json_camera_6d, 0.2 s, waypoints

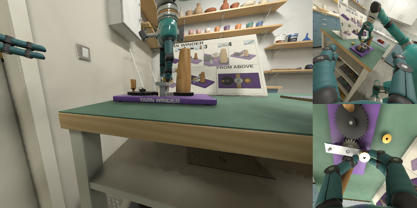R 33 -87 324, 1 98 18, 0 -18 98, 22, tips 0 -22 145, 12 17 146, -12 17 146. L -301 -154 214, 95 2 30, 30 -17 -94, 126, tips 0 75 145, 12 -74 147, -12 -74 147. Base. Camera 43, 0 -98 -18
{"right": {"position": [0.033, -0.087, 0.324], "rotation": [-1.000, 0.010, -0.003, -0.005, -0.180, 0.984], "gripper": 0.022, "thumb": [0.000, -0.022, 0.145], "index": [0.012, 0.017, 0.146], "middle": [-0.012, 0.017, 0.146]}, "left": {"position": [-0.301, -0.154, 0.214], "rotation": [-0.034, -0.986, 0.164, 0.296, -0.166, -0.941], "gripper": 0.126, "thumb": [0.000, 0.075, 0.145], "index": [0.012, -0.074, 0.147], "middle": [-0.012, -0.074, 0.147]}, "base": [0.000, 0.000, 0.000]}

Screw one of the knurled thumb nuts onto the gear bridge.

{"right": {"position": [0.033, -0.087, 0.324], "rotation": [-0.994, -0.011, 0.109, 0.109, -0.182, 0.977], "gripper": 0.004, "thumb": [0.000, -0.012, 0.142], "index": [0.012, 0.010, 0.144], "middle": [-0.012, 0.010, 0.144]}, "left": {"position": [-0.301, -0.154, 0.214], "rotation": [-0.034, -0.986, 0.163, 0.296, -0.166, -0.941], "gripper": 0.126, "thumb": [0.000, 0.075, 0.145], "index": [0.012, -0.074, 0.147], "middle": [-0.012, -0.074, 0.147]}, "base": [0.000, 0.000, 0.000]}
